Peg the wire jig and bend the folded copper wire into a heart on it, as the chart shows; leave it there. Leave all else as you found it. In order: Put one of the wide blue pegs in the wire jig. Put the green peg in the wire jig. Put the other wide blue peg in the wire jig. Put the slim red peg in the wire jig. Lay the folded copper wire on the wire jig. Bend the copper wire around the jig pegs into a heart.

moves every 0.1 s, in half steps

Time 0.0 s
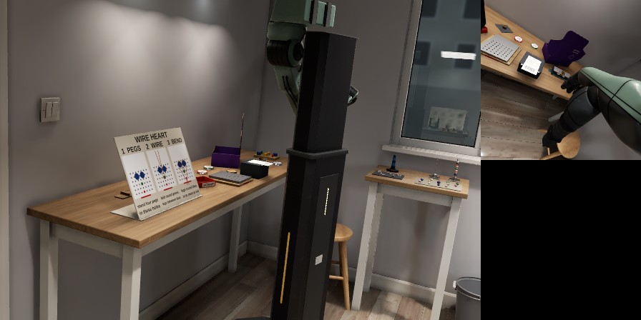C512 R606585850500600500424500566115t519487648i527625649m505626650r484626645e584566774

hold
R486500495502502501500
R465502490503508502500
R440506485502512504500
R414510479504516505500
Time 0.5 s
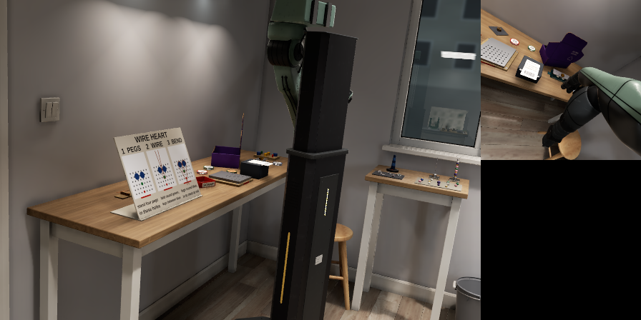C512 R596586847498600502429497571115t519487648i527625649m505626650r484626645e579571770

R401510475505516506500
R397512472505512506500
R397512472504508505500
R397512472504504505500
R397512472504498505500
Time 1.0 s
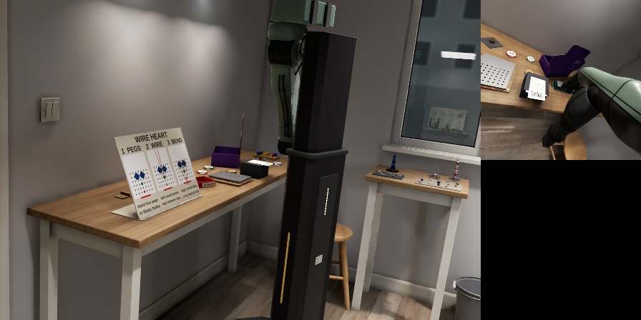C512 R567589840495600507436491576115t519487648i527625649m505626650r484626645e561583756

R397514470502492504500
R398514468500488503500
R400514469500486500500
R400512469500482500500
R399512466499478502500
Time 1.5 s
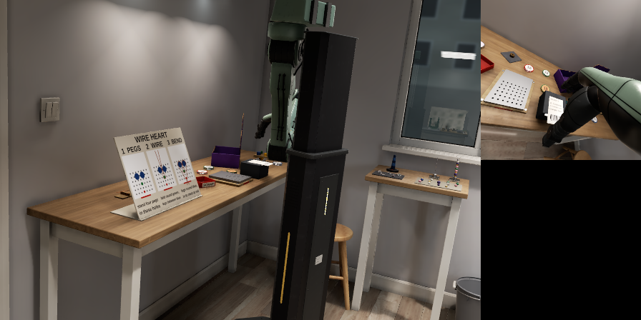C512 R539592831494600507426491567115t519487648i527625649m505626650r484626645e549588745

R399512466497476500500
R399512466497476498500
R399512464495474497500
R399512464495474497500
R402512466496474495500
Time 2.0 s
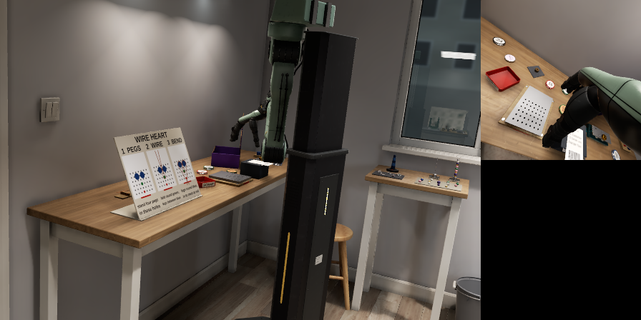C512 R511596821497600502412496548115t519487648i527625649m505626650r484626645e543589740

R408510468496474495500
R425508472497478498500
R448506481498486499500
R471504489498492499500
hold
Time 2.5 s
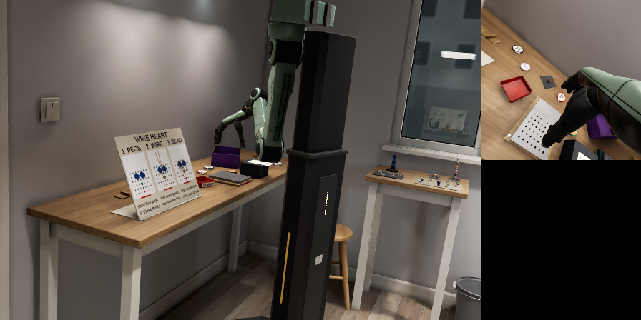C512 R495598816501600500406501535115t519487648i527625649m505626650r484626645e539589740

hold
hold
B500500499
B500500496
B500500491
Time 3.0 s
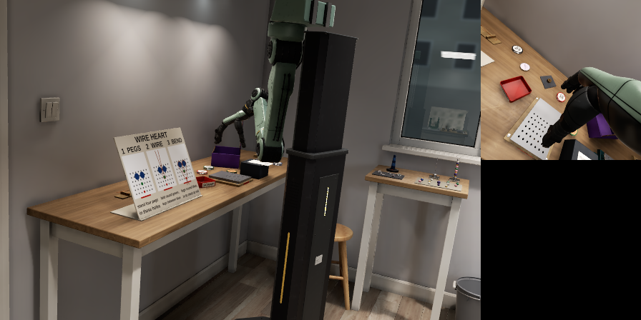C512 R496598816500600500407501536115t519487648i527625649m505626650r484626645e539589741

B500500486
B500500482
B500500478
B500500474
B500500470
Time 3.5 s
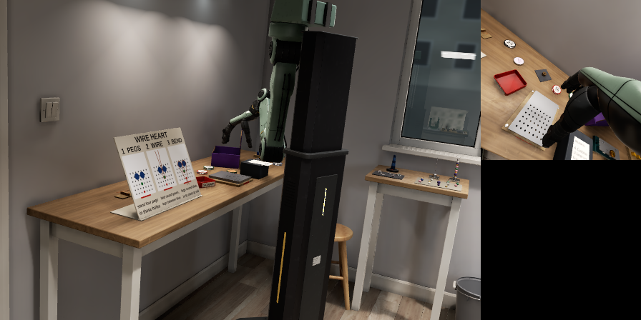C512 R505598821500600500410500543115t519487648i527625649m505626650r484626645e541589742

B500500466
R502500501 B500500463
B500500459
B500500455
B500500452
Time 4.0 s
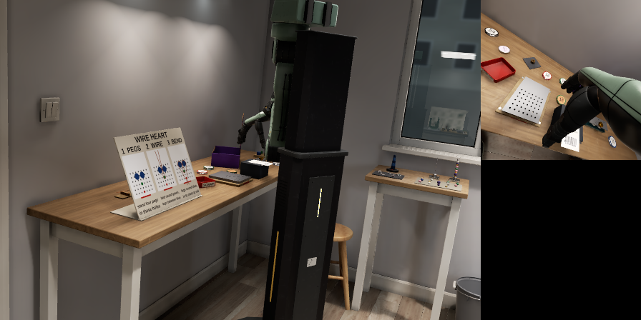C512 R524598828500600500418500557115t519487648i527625649m505626650r484626645e546589744

B500500449
B500500446
B500500444
B500500441
B500500438
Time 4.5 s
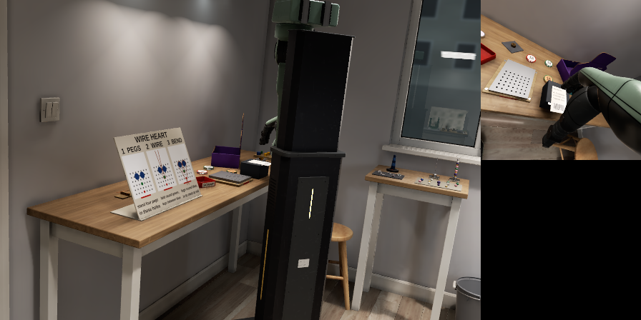C512 R550598832500600500432500573115t519487648i527625649m505626650r484626645e554589746

B500500437
B500500435
B500500433
R502498500 B500500432
B500500431
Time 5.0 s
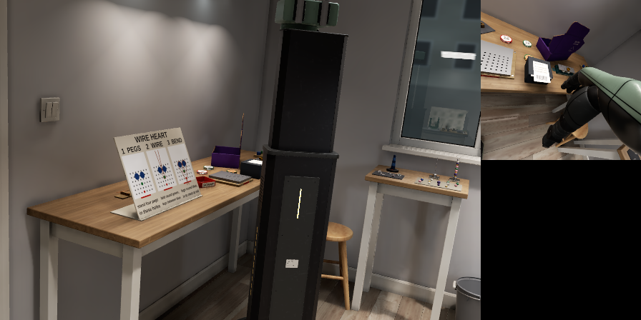C512 R582597830500600500453500588115t519487648i527625649m505626650r484626645e564589745

R500500500 B500500431
B500500430
B500500430
B500500429
B500500430
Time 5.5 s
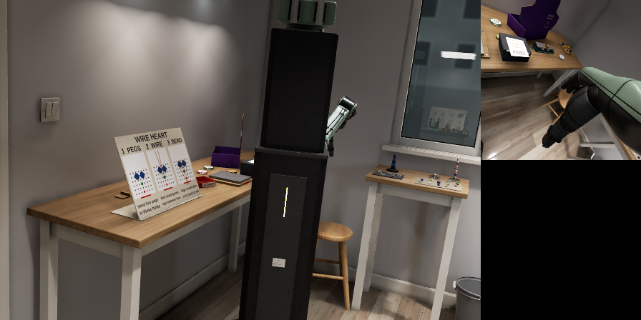C512 R614597819500600500478500598115t519487648i527625649m505626650r484626645e573589742

B500500430
B500500431
B500500432
B500500435
B500500436
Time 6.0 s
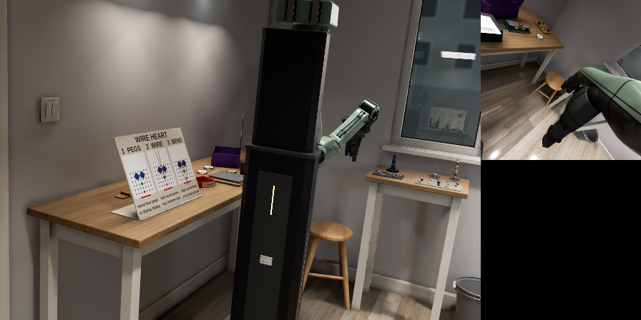C512 R640597800500600500504500600115t519487648i527625649m505626650r484626645e581589737

B500500437
B500500440
B500500442
B500500445
B500500447
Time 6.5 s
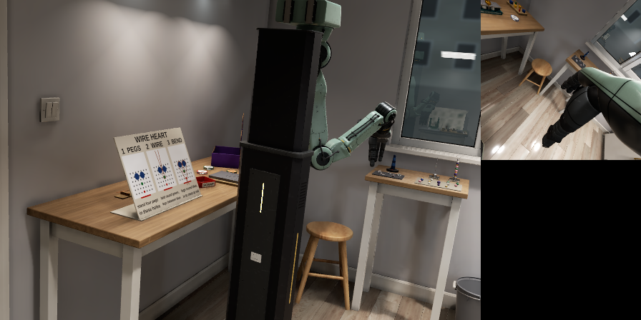C512 R659597779500600500526500596115t519487648i527625649m505626650r484626645e587589731

B500500450
B500500454
B500500457
R499500502 B500500460
B500500464
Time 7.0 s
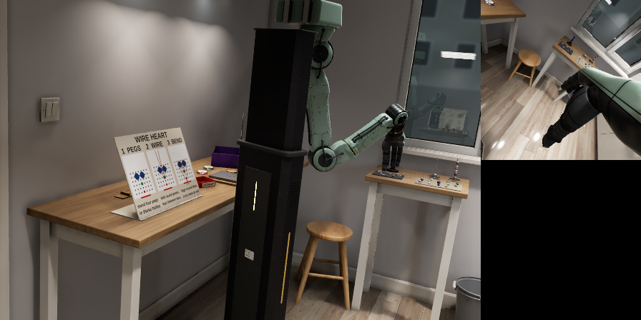C512 R668597763500600500541500591115t519487648i527625649m505626650r484626645e590589725

B500500468
B500500472
B500500477
B500500481
B500500484
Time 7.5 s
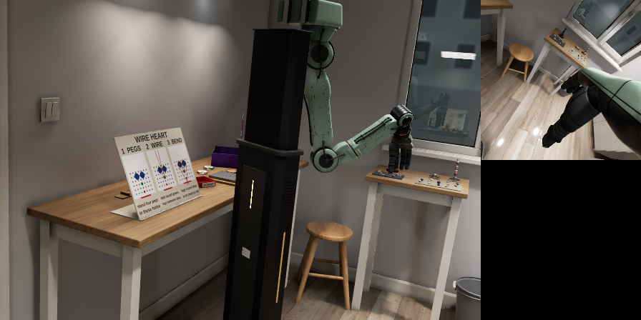C512 R673597751500600500551500586115t519487648i527625649m505626650r484626645e592589722

R499500502 B500500488
B500500493
hold
B503500504
B509500511
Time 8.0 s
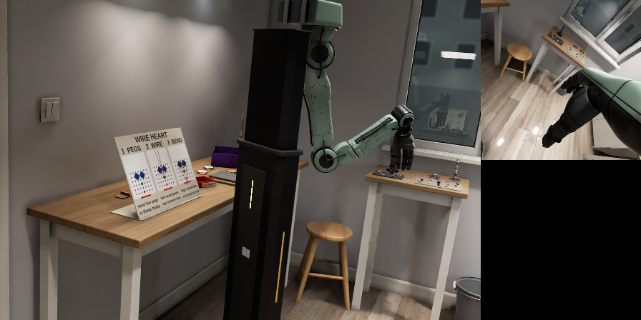C512 R674597749500600500552500585115t519487648i527625649m505626650r484626645e592589721

B517500518
R503502503500500500500 B523500525
R504502506 B529501532
B535501539
B540502543
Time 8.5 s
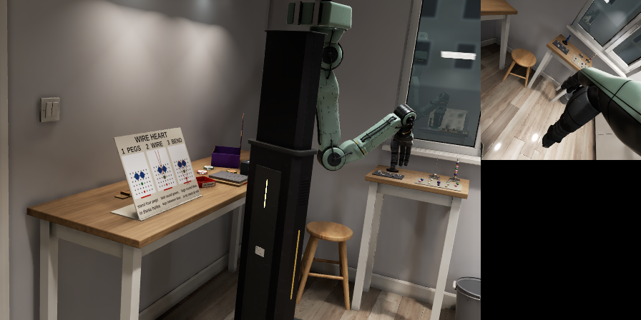C512 R680597774500600500541500591115t519487648i527625649m505626650r484626645e601589734

B545502549
B550502553
B554503557
B556503561
R497500503 B559504563
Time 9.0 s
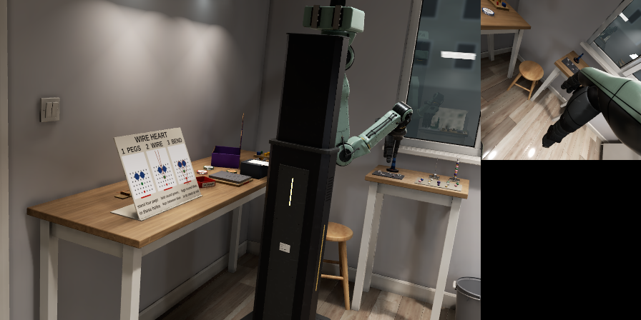C512 R684597820500600500521500598115t519487648i527625649m505626650r484626645e615589762

B561504565
B562504565
B562504565
B561504565
B560504564
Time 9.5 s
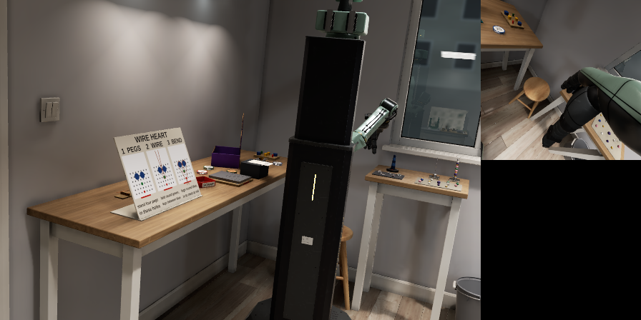C512 R676598873500600500495500600115t519487648i527625649m505626650r484626645e623589799

B558504562
B555504559
B552503554
B548503549
B544502546
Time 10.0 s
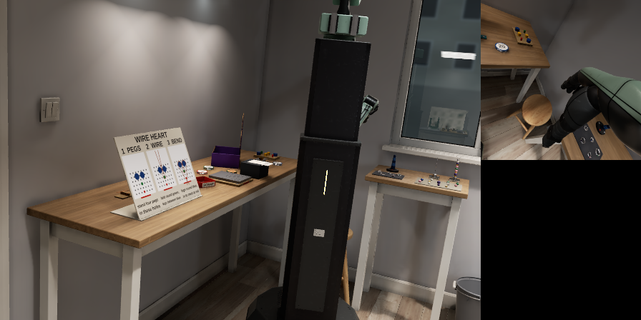C512 R658598915500600500473500596115t519487648i527625649m505626650r484626645e623589833

B538502540
B533502535
R501498496 B527501528
B520501520
B513501515
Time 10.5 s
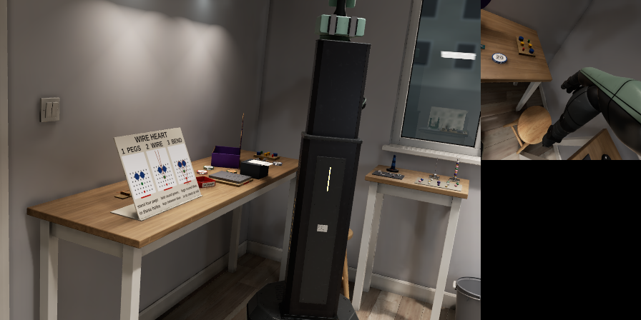C512 R645598935500600500463500593115t519487648i527625649m505626650r484626645e619589852

R503498495 B507501509
hold
hold
hold
hold
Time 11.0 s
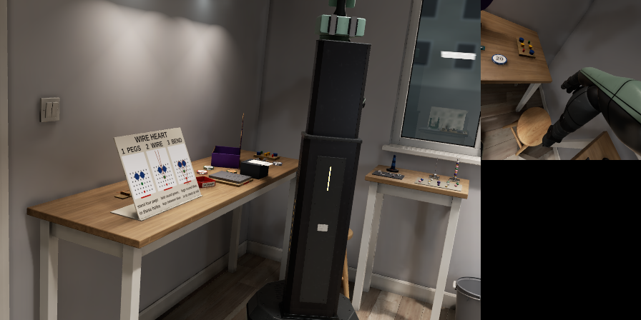C512 R645597936500600500462500592115t519487648i527625649m505626650r484626645e619589853

hold
hold
hold
R500500500
hold
hold
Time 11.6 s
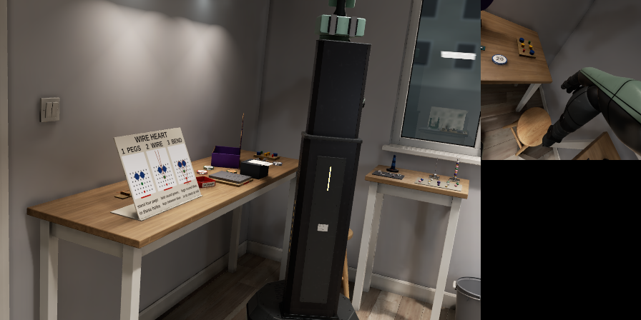C512 R644597936500600500462500592115t519487648i527625649m505626650r484626645e619589853

B500500500 E507500
E526501
E556503
E589505
E617506
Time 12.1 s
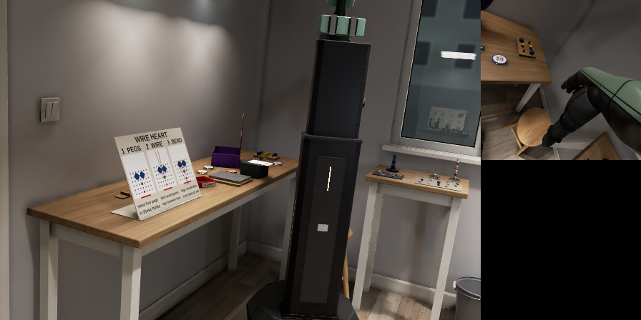C512 R644597936500600500462500592115t519487648i527625649m505626650r484626645e619589853

E638507
E648508
E648508
E637508
E617506
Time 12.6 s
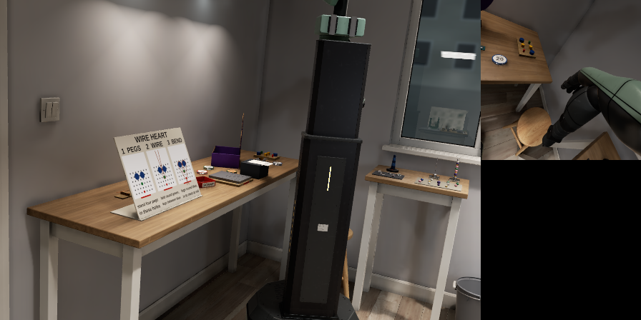C512 R644597936500600500462500592115t519487648i527625649m505626650r484626645e619589853

E588505
E553503
hold
hold
hold
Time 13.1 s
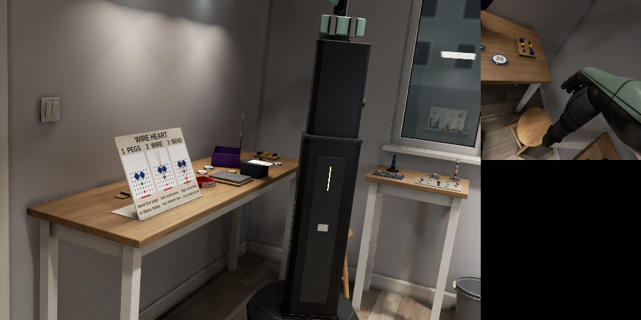C512 R644597936500600500462500592115t519487648i527625649m505626650r484626645e619589853

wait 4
Ri499500500m500494500r500499500
Ri496500500m500466495r500479501
Ri494500500m501437471r500444487
Ri494500499m502438450r502426453
Rm503462447r503447440
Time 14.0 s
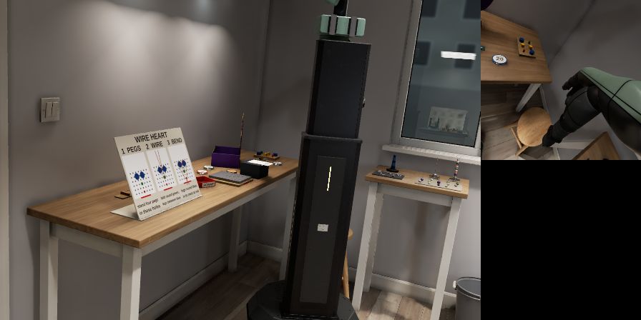C512 R644597936500600500462500592094t519487648i523625649m505576635r483587641e619589853

Rr503477452
hold
Rm500499496r500499492
R498500501t500502501i499503499r500501495
R481504508r500501496
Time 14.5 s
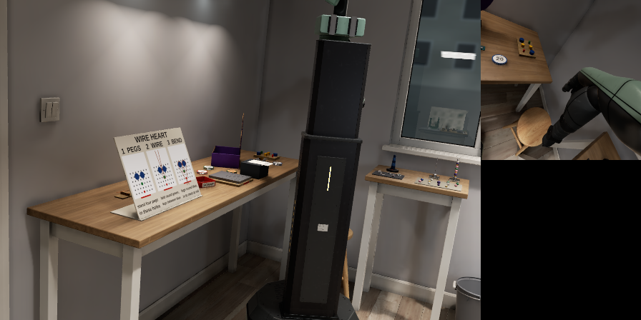C512 R644597936500600500462500592080t520487648i520620650m508553590r487548582e619589853

R459508517500498500500t500501500i499500500
R435514531500496500500t500503501i500499500
R415518541500494500500t500505501i500496501
R406520544500494500500t500518504i501484503m500500497r500500498
R403520543503494501500t500504500i500499500m501500500r499500500
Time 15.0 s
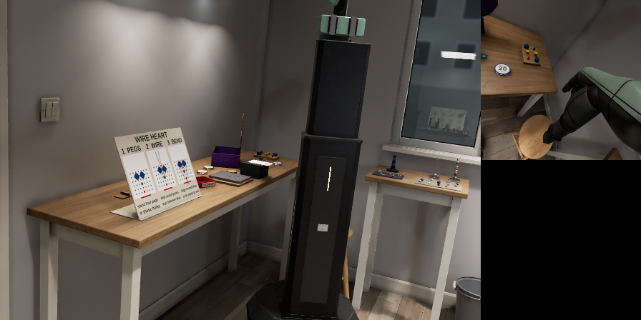C512 R628601944500600499459501591074t520492649i519618650m508552589r487549580e614589853

R401520544503494501500t500502499i500499499m500500501r500500501
R402520546501496502500t500497498i500503498r500500501
R402520546501496502500t500503499i500495499
R402520546503494501500t500504500i500496500
R402520546503494501500t500507500i500495500
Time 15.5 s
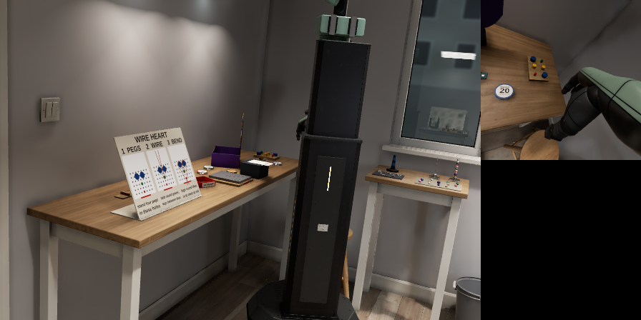C512 R599607958501600499453501589062t520500649i520610650m508552590r487549580e609589858

R402520546502494504500t500509500i500495500
R402520546502494504500t500511500i500492500
R402520546503494501500t500510500i500490500
R402520546503494501500t500510500i500489500
R402520546i500493500m500500498r500500499
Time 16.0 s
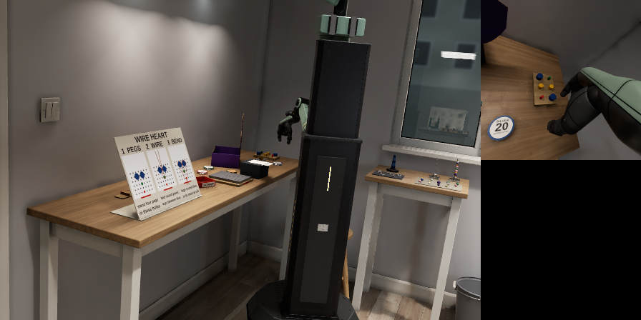C512 R571613970501600499448501586042t520514649i520598650m508552590r487549580e603586868

R402520546501496502500t500498500i499500500m500500499r500499500
R402520546503494501500t500499500i500499500m501500500r500499500
R404520545503494501500t500502500i500496500m500500501r500500501
R407522543502494504500t499508500i500492500
R429534533t500511500i500490500
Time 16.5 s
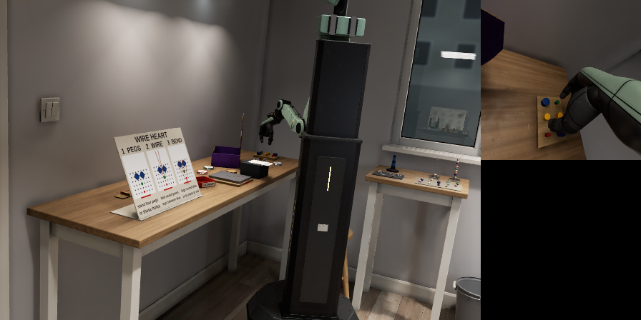C512 R547618981501600499445502583037t520516649i520594650m508552589r487548580e593580881

R457548521503498501500t500510500i500494500
R481548510t500504500i500495500
R496538505t500503500
R501524502t500505499i501491499m500500499r500500498
Rt500501500i500499500m500500501r500500499
